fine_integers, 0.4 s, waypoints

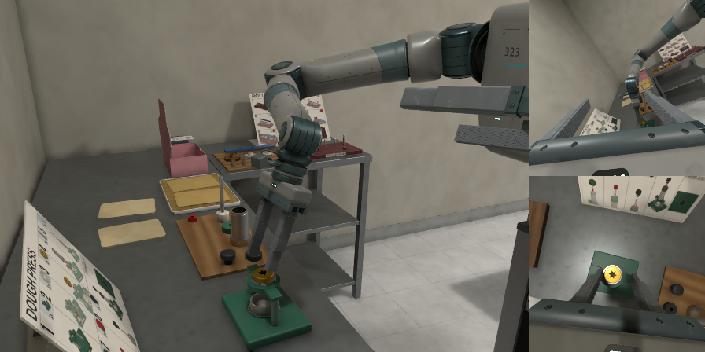R 613 -163 142, 34 5 -94, 14 -99 -1, 66. L 489 153 477, 28 -96 -7, -87 -22 -44, 128. Base. Camera 885 560 583, -34 -88 -33, -93 36 -1
61314,-16259,14227,-30553,-2116,-5490,6578,48940,15265,47686,12681,-15007,16750,12800,0,0,0

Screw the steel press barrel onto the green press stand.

58855,-31375,15278,-31041,560,-2676,6578,48903,15148,47712,12685,-15011,16748,12800,0,3,3
